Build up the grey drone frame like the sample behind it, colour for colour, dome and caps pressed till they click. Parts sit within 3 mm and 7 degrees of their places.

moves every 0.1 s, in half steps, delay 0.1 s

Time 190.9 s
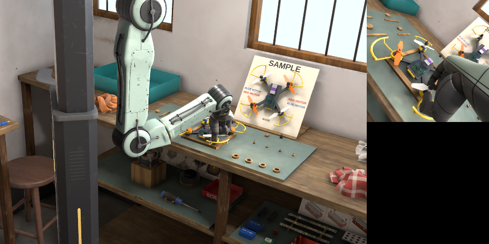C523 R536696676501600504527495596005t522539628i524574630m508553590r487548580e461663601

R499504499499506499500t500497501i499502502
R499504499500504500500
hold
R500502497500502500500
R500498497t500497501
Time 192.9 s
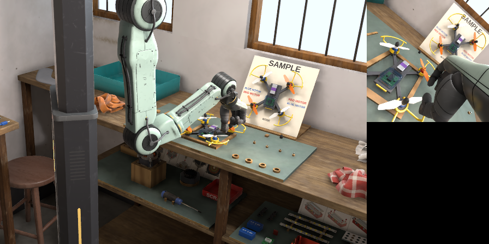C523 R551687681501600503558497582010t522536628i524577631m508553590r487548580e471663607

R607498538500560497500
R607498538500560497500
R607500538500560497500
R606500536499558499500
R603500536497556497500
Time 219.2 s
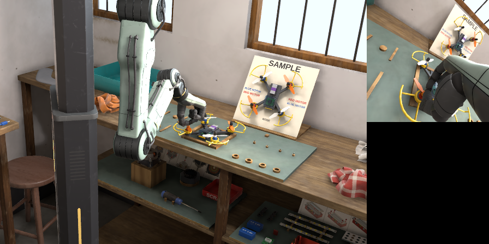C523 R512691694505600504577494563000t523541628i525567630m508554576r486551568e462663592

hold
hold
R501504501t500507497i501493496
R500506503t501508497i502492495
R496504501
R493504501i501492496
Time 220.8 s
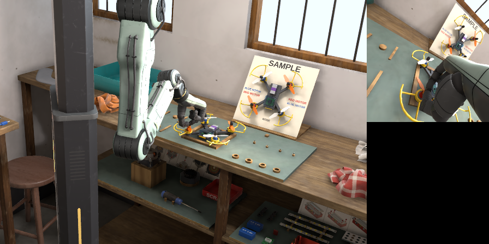C523 R512691694505600504577494563001t523541628i525567630m508554576r486552567e462663592

Rm500500501
hold
hold
hold
R501502501
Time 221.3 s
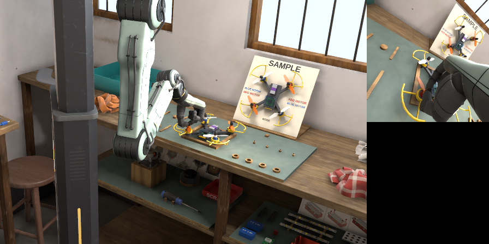C523 R511691694505600504577494563001t523541628i525567630m508554577r486551568e462663591

R501504501
hold
hold
R500504500t500505498i501496498
R500508500i501495498
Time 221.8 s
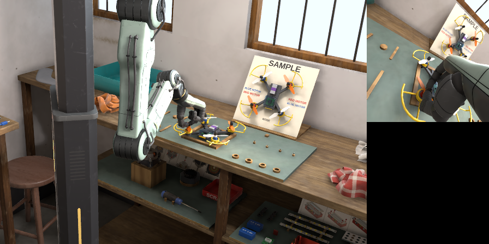C523 R512692694505600504577494563001t523541628i525567630m508554577r486551568e462663591

R500510500t500506498m500500499
R501512499t501507498i501493497
R501512499t501508498i501492496
Rt502509498i502491496
Rt502510497i502490495r500501499
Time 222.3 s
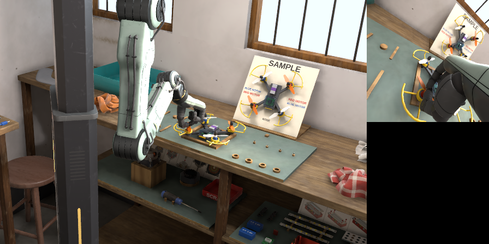C523 R512692694505600505577493563000t523542627i525567630m508554576r486551568e462663591

Rt502511496i502489494
R499504499
R499500499
R500498500
hold
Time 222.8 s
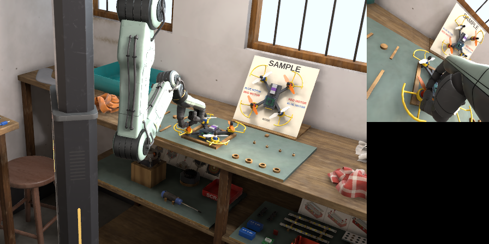C523 R511692694505600504577494563000t523542627i525567630m508554576r486552567e462663591

Rt501507498i502492496
Rt501504500i501495498
Rt501503499i501496498
Rt500501499i500498499
Rt500501499i500500499
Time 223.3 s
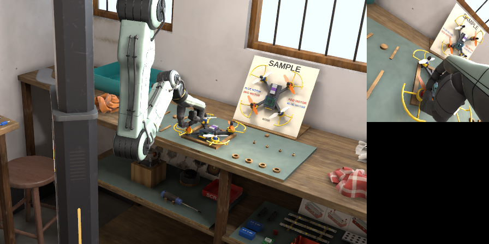C523 R511692694505600504577494563000t523541628i525567630m508554576r486552567e462663591

Rt500500499
Ri500501500
Rt500499500i500501500
Rt500497500i499503500
Rt500495501i499507500m500499504r500498504
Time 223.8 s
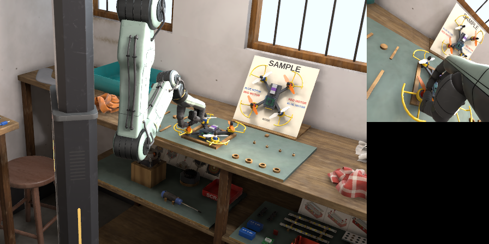C523 R511692694505600504577494563002t523540628i525569630m508554576r486552567e462663591

Rt500495501i499507500m500498508r500497507
Rt500498501i500504501m500499510r500497509
Rt500501500i500501500r500498507
R500496500m499501506r500499505
R500492500r500500503
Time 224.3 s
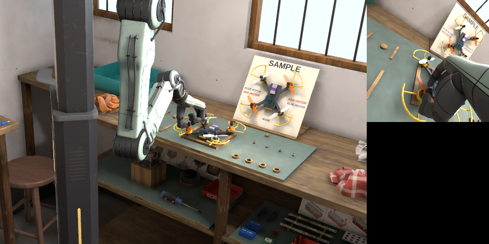C523 R511692694505600504577494563009t523536629i524576630m508552586r487548577e462663591

Rr500500502
Rm500500501
Rr500500501
hold
Rt500501500i500499500
Rt499504500i500495500
hold
R501498499t500503500i501495500
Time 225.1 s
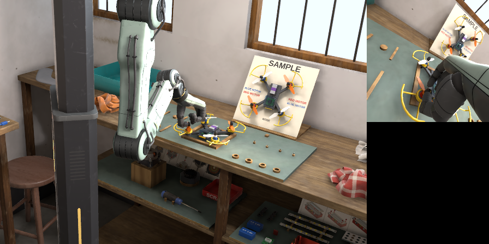C523 R511691694505600504577494563005t522539628i524573630m508552589r487548580e462663592

Rt500502500i500495500
R500500500t500502500i500495500
Rt500498500i499500500
Rt501502498i501497498m500500499r500500499
Rt501508496i501493495m500500496r500500496
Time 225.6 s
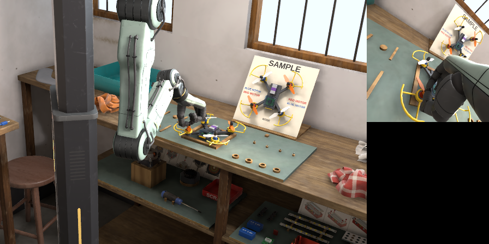C523 R512691694505600504577494563002t522540628i524569630m508552589r487548580e462663592

Rt502512494i502489494
Rt501511495m500500496r500500496
R500506500t502512495i502490496m500500496r500500497
R500512500m500500496r500500497
R500514500m500500496r500501497
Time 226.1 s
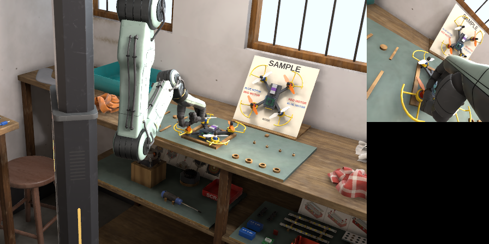C523 R512691694505600504577494563000t522542628i525567629m508553583r487548574e462663592

R500516500m500500496r500501497
R500516500
Rm500500497r500501497
hold
Rt502511496m500501498r500501497
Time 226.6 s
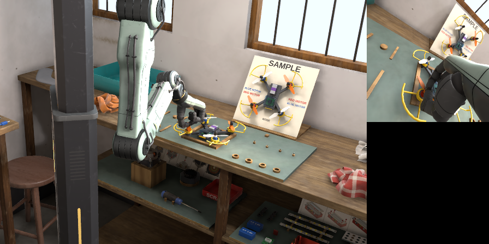C523 R511692694505600505577493563000t522542627i525568630m508553578r487550570e462663591

R500504500
R500496500m500501499r500502499
R501496501
R500498500
hold
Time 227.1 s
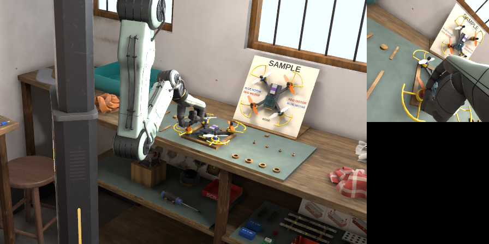C523 R511692694504600504577494563000t522542628i525568630m508554576r486552568e462663591

hold
R501498501500484500500
R501498501500472500500
R500498500500482500500
hold
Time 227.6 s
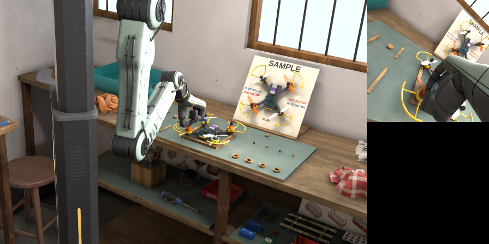C523 R512691694504600504569494572000t522542628i525568630m508554576r486552568e461663591

R501500501
hold
hold
hold
Rt501506498i501494497
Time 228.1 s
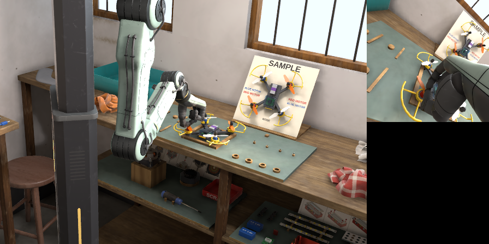C523 R512691694504600504568494573000t522542628i525568630m508554576r486552568e461663591

R500498500t499500500i500499500
Rt500499500i500501500
hold
Rt501499499i500501499
R500498500500498500500i500501499
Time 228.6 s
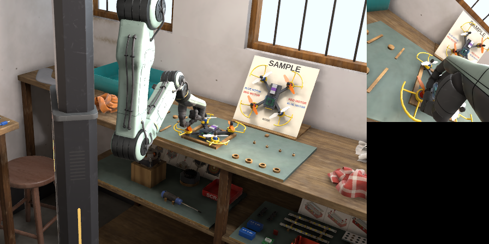C523 R512691694504600504568494573002t522540628i525569631m508554576r486552568e461663591

R501486499t500495500i499505499m500500501r500500501
R506472500500496500500t500492501i498509500m500499506r500498505
R524466508500486500500t500495501i499507501m500500507r500499506
R545468516499472501500t500499501m500500507r500499506
R563482524499460501500t500502500m500500507r500499506
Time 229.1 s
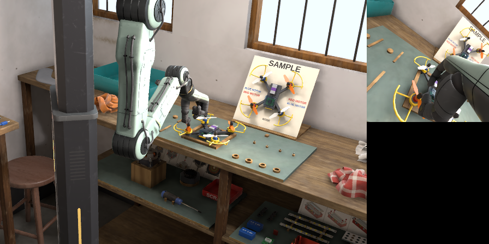C523 R515685695504600505562494578012t522534629i524577631m508553582r487551573e462663594

R574494528499454501500m500499506r500498505
R581498529499450501500r500498504
R585500531499446499500m500500502
R588500531499446499500m500500501
R586498530500446500500r500500501
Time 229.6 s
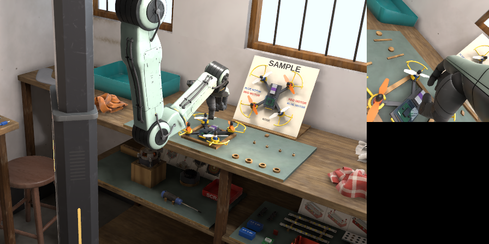C523 R536684704501600504519496598010t522536629i524578631m508553589r487548579e476663614

R581500529500448500500
R572512526500454500500
R564522523499460499500
R546524515499470499500
R526522508501484499500
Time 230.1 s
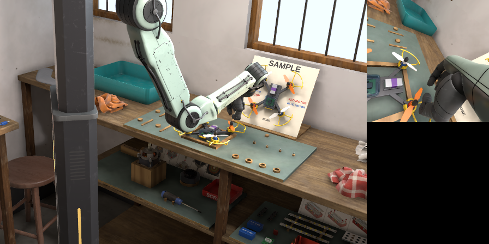C523 R557687711499600503474497597010t522536628i524578631m508552589r487548580e502653631

R508516503501494499500
R501506501
hold
hold
hold
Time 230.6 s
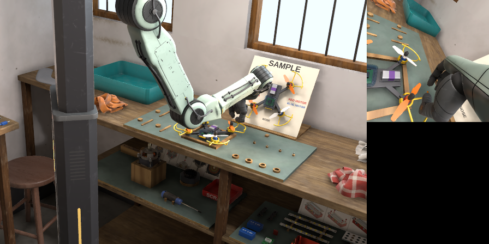C523 R559690712499600503469497595010t522536628i524578631m508552589r487548580e506651633

hold
hold
R500508497
R502518496
R501522499
R500520500
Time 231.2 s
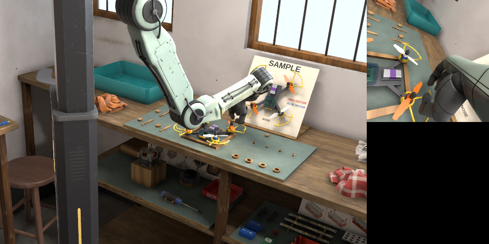C523 R559692711499600503470497595010t522536628i524578631m508552589r487548580e505652632

R500516500
R501510499
R506504497
R507502496
R507500496
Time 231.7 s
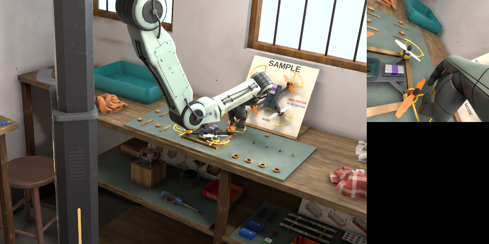C523 R559696711499600503470497595010t522536628i524578631m508552589r487548580e505652632

R506500497
R504498499
hold
R501500499
hold
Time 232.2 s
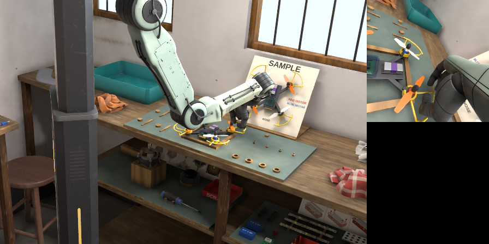C523 R561695711499600503470497595010t522536628i524578631m508552589r487548580e506651632

hold
hold
R497500503
R494500503
R494496503
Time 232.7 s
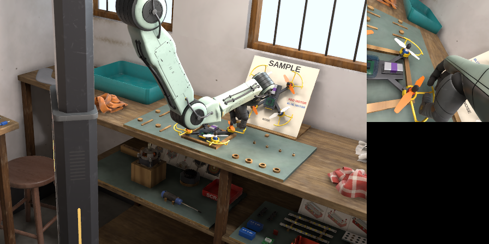C523 R561696711499600503470497595010t522536628i524578631m508552589r487548580e506651632

R497490500
R499476493500504500500
R502456482499510501500
R506434459499520501500
R507418439499528501500
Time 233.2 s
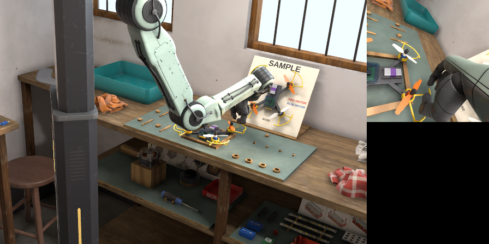C523 R561688708499600503475497597010t522536628i524578631m508552589r487548580e505652631

R508412425497536500500
R511412417497540500500
R511418414496542501500
R511426414496542501500
R511450417497540503500
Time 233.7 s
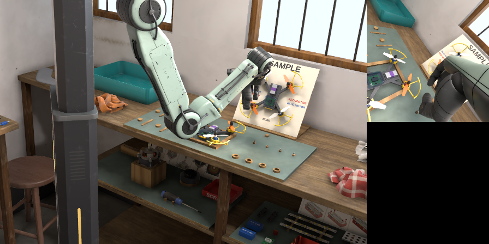C523 R563664686501600502512498599010t522536628i524578631m508552589r487548580e501656623

R511476423497536503500
R509492441496528501500
R506498462496520501500
R502500482
hold
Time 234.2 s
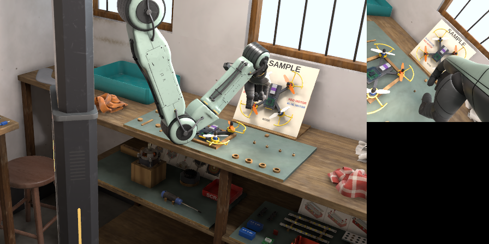C523 R565659670500600500538500592010t522536628i524578631m508552589r487548580e498658616

hold
hold
R500502500
hold
hold
hold
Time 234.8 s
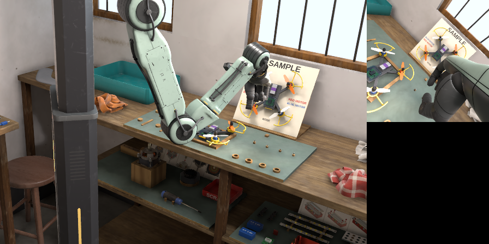C523 R566659670500600500538500593010t522536628i524578631m508552589r487548580e498658616

hold
hold
hold
hold
hold
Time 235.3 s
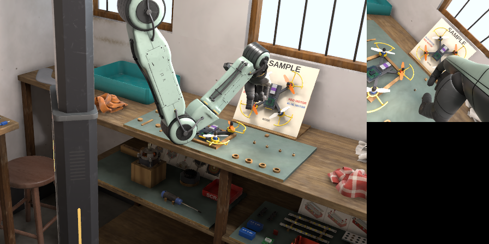C523 R566659670500600500538500593010t522536628i524578631m508552589r487548580e498658616

hold
hold
hold
hold
hold
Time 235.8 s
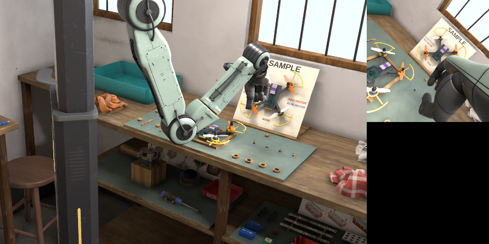C523 R566659670500600500538500593010t522536628i524578631m508552589r487548580e498658616

done
